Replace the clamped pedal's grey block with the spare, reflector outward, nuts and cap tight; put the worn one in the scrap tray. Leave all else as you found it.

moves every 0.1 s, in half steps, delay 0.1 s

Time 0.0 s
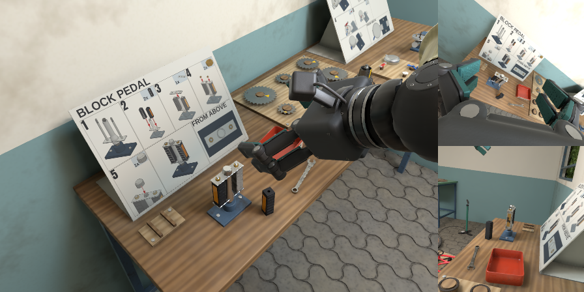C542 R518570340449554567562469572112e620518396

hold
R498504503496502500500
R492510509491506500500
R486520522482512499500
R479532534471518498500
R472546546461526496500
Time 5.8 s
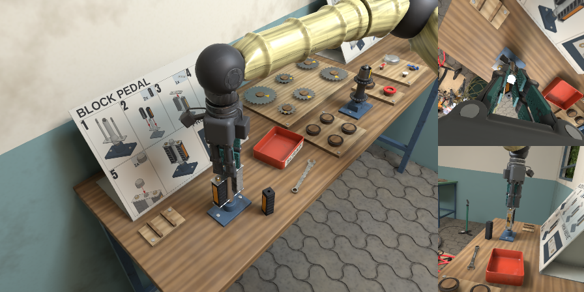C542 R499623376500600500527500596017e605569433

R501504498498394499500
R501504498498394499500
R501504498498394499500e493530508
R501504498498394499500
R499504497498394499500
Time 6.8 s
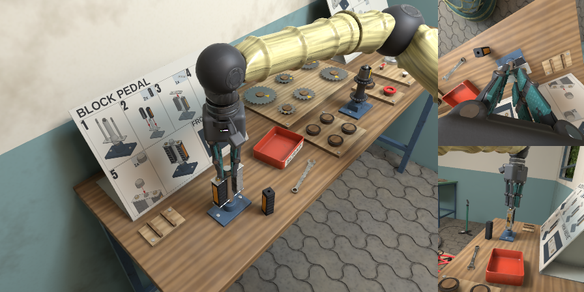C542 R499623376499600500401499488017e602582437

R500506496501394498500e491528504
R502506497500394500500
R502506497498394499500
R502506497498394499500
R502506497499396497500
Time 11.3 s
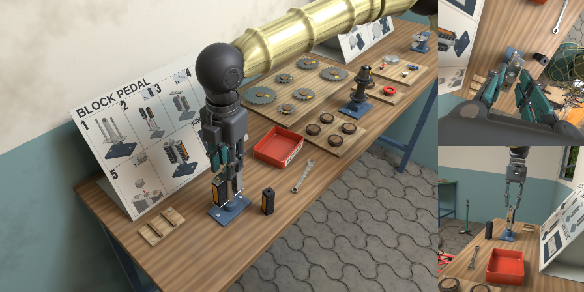C542 R499623376500600500579500439029e608553426

R499498497500482500500
R499500497500458500500
R501502498500430500500e496528516
R501502498500406500500
R501502498500394500496
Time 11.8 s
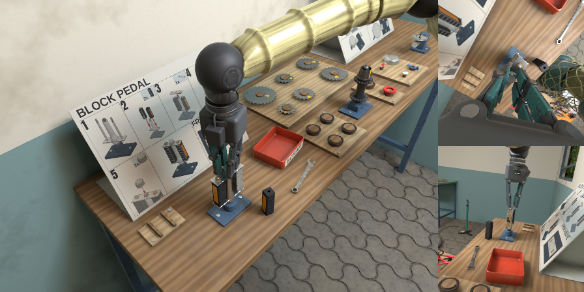C542 R499623376500600500594500465017e607556427

R501502498500392500500e493536517
R501502498498394499500
R501502498498394499500
R501502498498394499500
R499502497500394500500e492534514
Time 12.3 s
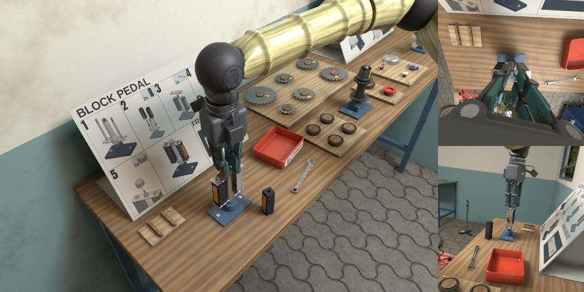C542 R499623376500600500582500557016e606564431

R499504497500394500500
R501504498498394499496
R501504498498394499509
R501504498498394499500
R499506497498392499490e492532509
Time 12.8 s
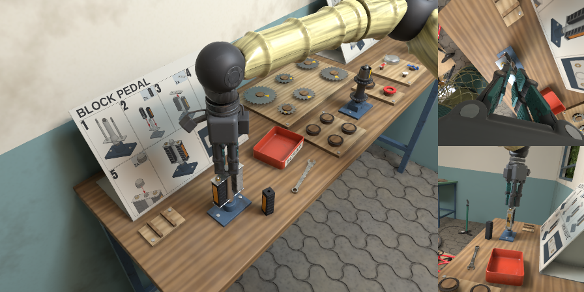C542 R499622376500600500499500600015e605571434

R499506497498392499500
R499506497500394500510
R501510498501394498511e493526508
R500506500499414497500e493526508
R497510501498456499500
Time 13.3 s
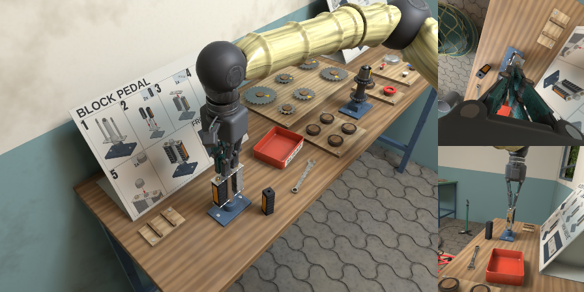C542 R500622375499600501416499554012e603577436

hold
hold
R498500499500500500500
hold
hold
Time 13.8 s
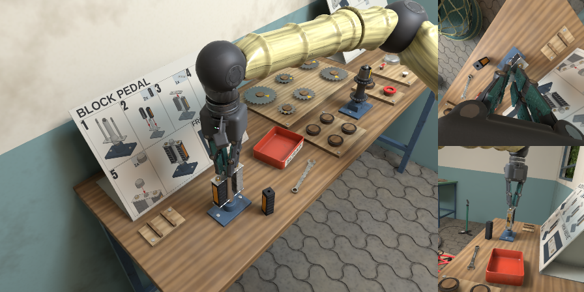C542 R499622376499600500407499537014e602579436

hold
hold
R501498498500524500515
R501496498500550500500
R501496498500576500500
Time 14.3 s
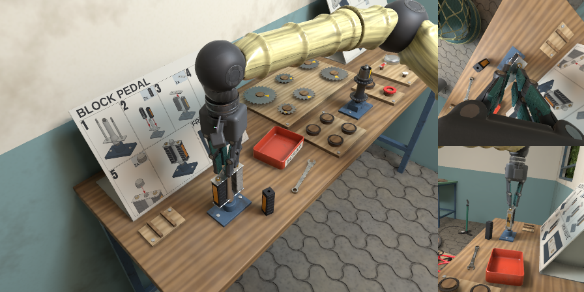C542 R499622376499600500412499548019e603579436

R500496500500594500500
R500498500500602500500e505482496
R500500500500604500500
R501502498500606500500
R499500497500604500500
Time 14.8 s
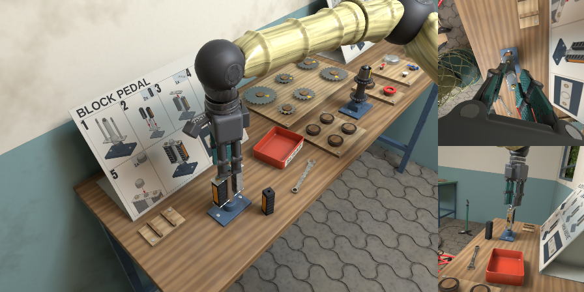C542 R499622376500600500481500598029e604573435

R499500497502604501500e505478491
R501502498502604501500
R500502500500604500500
R500500500500604500500
R501500498500604500500e506476490
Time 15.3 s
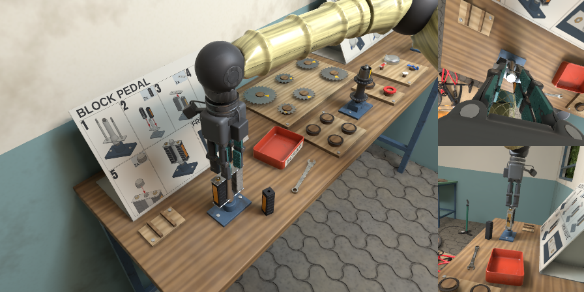C542 R499622376500600500571500571029e605566432

R501500498500604500500
R500500500500608500500
R501500498500608500500
R501502498502608501500e506470485
R500504500502592501500
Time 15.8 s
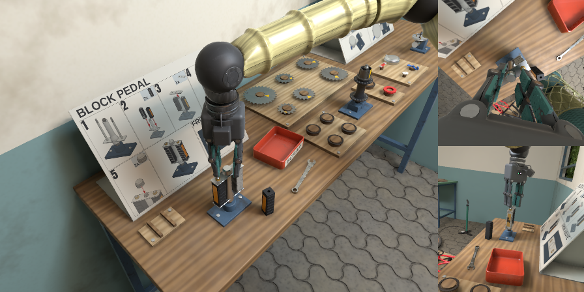C542 R499623375500600500598500480029e607558428

R500506500500570500500
R500502500500540500500
R499500497500516500500
hold
hold
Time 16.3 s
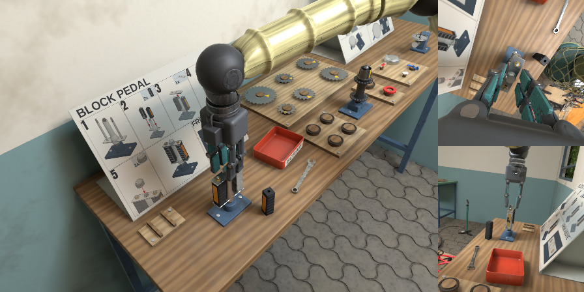C542 R499624375500600500579500439029e608554426

R500500500500476500485
R501498498500448500500
R500500500500420500500e495530518
R501500498500400500500
R501500498500392500500
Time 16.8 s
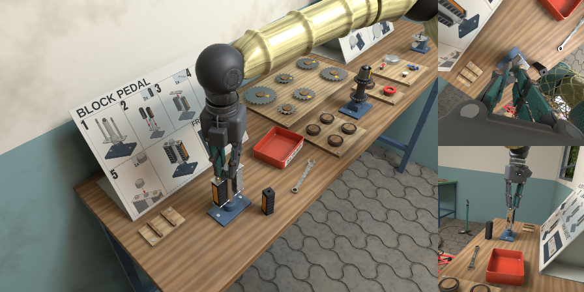C542 R499623376500600500598500479019e607557428

R501500498500392500494
R501500498498394499500e494534515
R501500498498396499500
R501500498500396500500
R501500498500394500500e495532513
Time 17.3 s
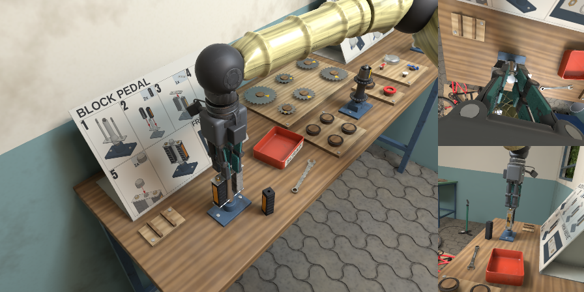C542 R499623376500600500578500563018e606565432

R500500500498394499500
R500500500498396499500
R501500498500396500500
R501500498500396500500e494528510
R501500498498396499500
